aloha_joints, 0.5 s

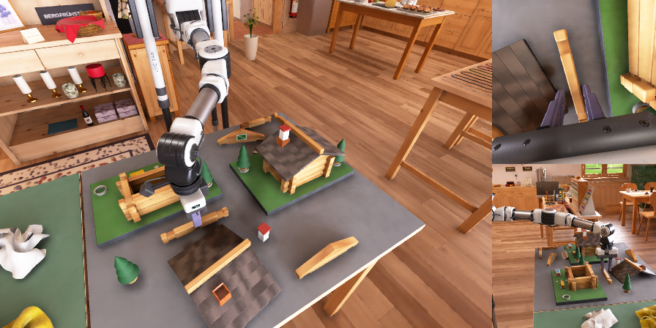R joints -8 85 94 41 90 84 49, 919 -151 848, 0 1 -100, -99 -14 0, 30. Torso joints 665. Base. Camera 1313 -155 1372, -69 26 -67, 35 94 0
[-0.135, 1.488, 1.648, 0.710, 1.573, 1.459, 0.853, 0.27, 0.665, 0.000, 0.000, 0.000]

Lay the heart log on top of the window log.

[-0.116, 1.444, 1.662, 0.672, 1.586, 1.416, 0.868, 0.27, 0.665, 0.000, 0.000, 0.000]
